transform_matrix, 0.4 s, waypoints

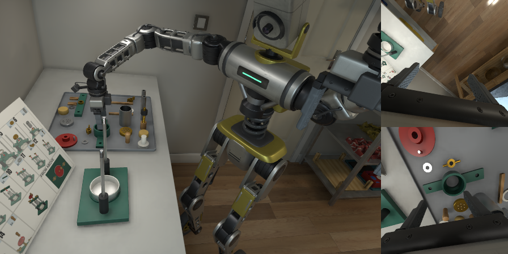R 407 -429 100, -7 5 -100, -59 -81 0, 84. L 415 342 535, 0 0 -100, 0 100 0, 110. Base. Camera 813 385 739, -62 -53 -57, -72 67 17
right matrix: 0.808 -0.585 -0.069 0.407 -0.583 -0.811 0.054 -0.429 -0.088 -0.003 -0.996 0.100; gripper: 0.084
left matrix: -1.000 -0.001 0.001 0.415 -0.001 1.000 0.000 0.342 -0.001 0.000 -1.000 0.535; gripper: 0.110
base: 0.000 0.000 0.000

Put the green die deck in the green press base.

right matrix: 0.843 -0.537 -0.001 0.395 -0.537 -0.843 0.001 -0.456 -0.002 -0.001 -1.000 0.061
